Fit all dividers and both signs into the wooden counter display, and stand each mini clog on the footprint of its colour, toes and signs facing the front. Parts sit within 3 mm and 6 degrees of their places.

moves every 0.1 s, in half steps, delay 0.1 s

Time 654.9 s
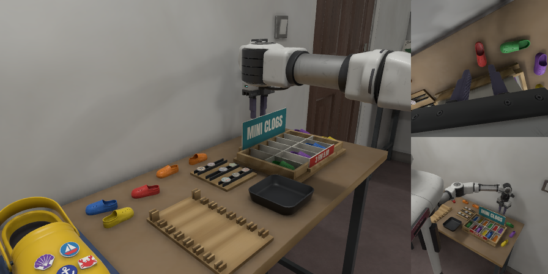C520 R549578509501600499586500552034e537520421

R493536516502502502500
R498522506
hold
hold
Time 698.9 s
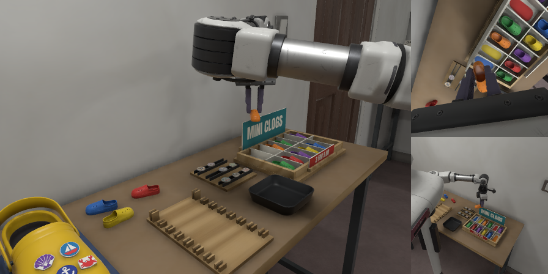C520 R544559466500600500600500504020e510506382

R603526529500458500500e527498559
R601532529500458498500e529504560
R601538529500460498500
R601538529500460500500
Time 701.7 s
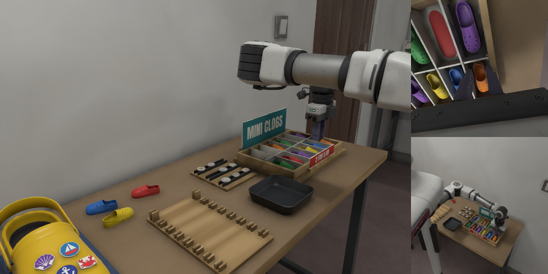C520 R595589480500600499573501569025e532517416

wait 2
R500500500500500500497
hold
R500494500
R500482500
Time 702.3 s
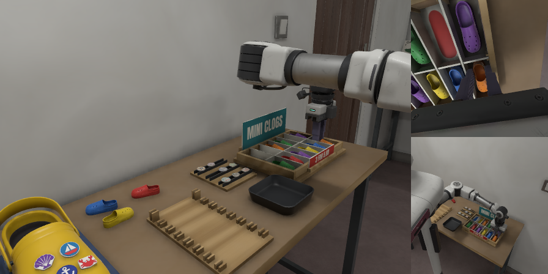C520 R595589480500600499573501569022e532517416

R498468498
R492456496500502500500
R475458489502512500512e481472479
R447472475502524502500
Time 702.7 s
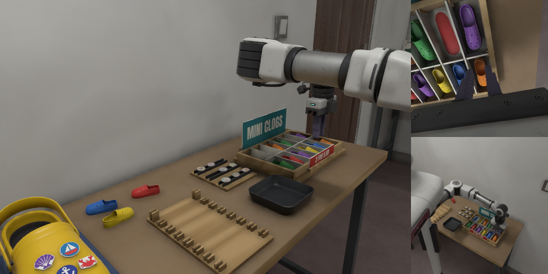C520 R594582480500600500574500568022e530513414

R422488462504534504500
R406496455504542504500
R400500453504544502500e436494413
R400502453504544502500e441494407
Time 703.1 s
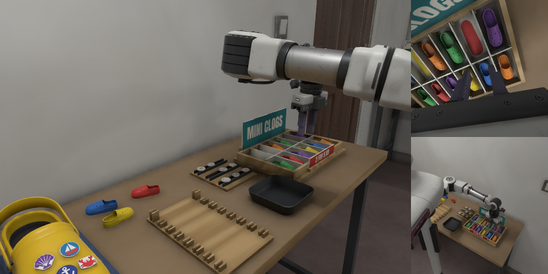C520 R577579472498600503589500546034e518511399

R398502453504544502500e449498407
R400500451504546502500e453504401
R400500451506546502500e459504398
R400502451506546502500e467504398
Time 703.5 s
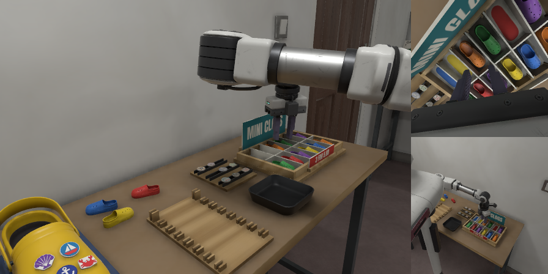C520 R556580462499600507599500515034e508511378

R400500453504544500500e473506398
R402500453504544500500e481510405
R400500451504546500500e487510407
R400500451504546500500
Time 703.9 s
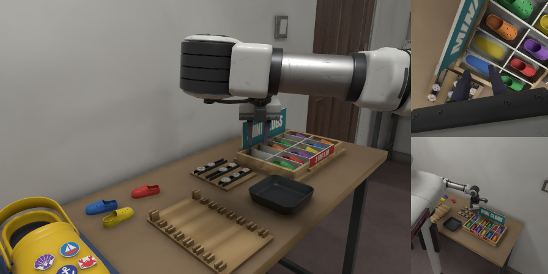C520 R535580452502599511598500482034e503513357

R402500451506546498500
R402502451506546498500
R402502451504546498500
R402500451502546498500e505510448
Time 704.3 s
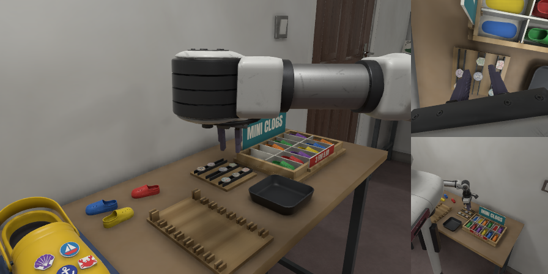C520 R514580442508599514587500451034e503518341

R402500451502544496500e502508458
R402500449504544496500e504512468
R402500449504546496500e503512478
R402500449504546496500
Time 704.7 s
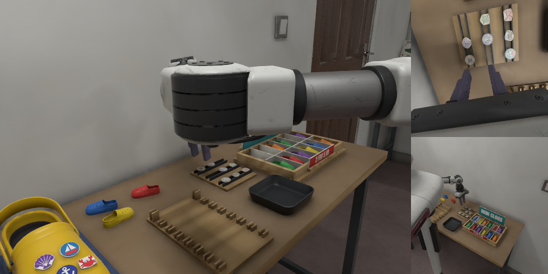C520 R494580431516598513567499426034e504520334

R406500451502544496500
R410502453502542496500
R424504460502536498500
R442510469500528498500e497502520
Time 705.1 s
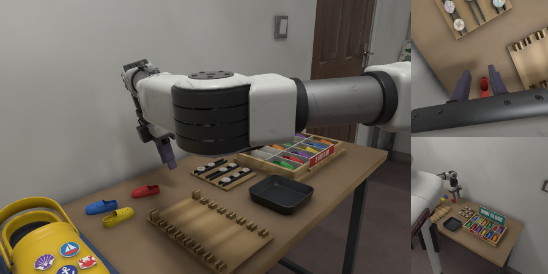C520 R474580421523597510541500409034e504523336

R463516480500518500500e497496514
R484520493e500504506
R496516498500502502500
hold
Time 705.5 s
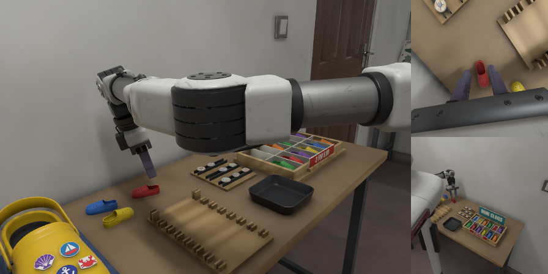C520 R468583418524597508531500405034e504524337

R500504500
hold
hold
R500510502
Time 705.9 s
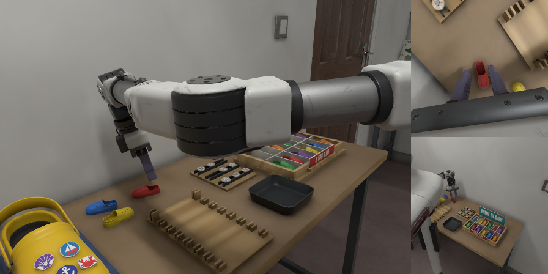C520 R467584418524597508531500405034e504524337

R500522502
R500532502
R500536500
R500530500
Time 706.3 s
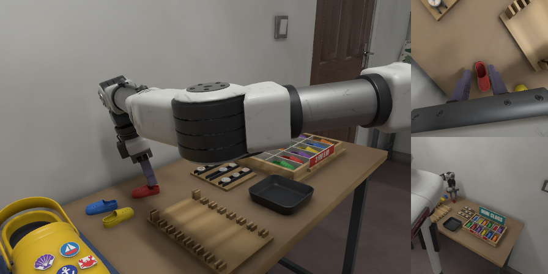C520 R468590418524597507531500405034e504527338

R500522500500500500466
R500512502
hold
R500500500
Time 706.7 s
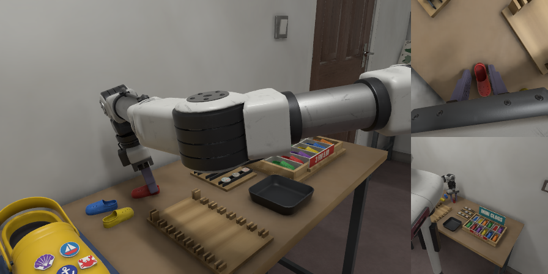C520 R468593418524597507531500405034e504529338

hold
hold
R500498500
R500486500
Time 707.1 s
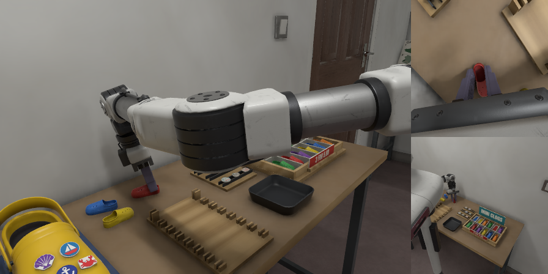C520 R468593418524597507531500405020e504529338

R500472500e496480502
R500452500e496470500
R502438500e496466500
R506434504500498500500e498470500
